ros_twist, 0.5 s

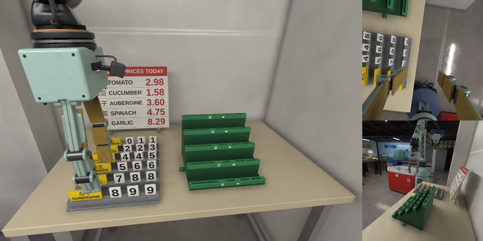R 643 112 203, 3 -2 -100, 0 -100 2, 90. Base. Camera 783 -219 456, 11 90 -41, 99 -12 1

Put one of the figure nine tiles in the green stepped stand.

twist: {linear: {x: 0.082, y: 0.144, z: -0.127}, angular: {x: 0.00, y: -0.10, z: -0.01}}
gripper: {position: 0.022}
cmd_vel: {linear: {x: 0.000, y: 0.000}, angular: {z: 0.000}}
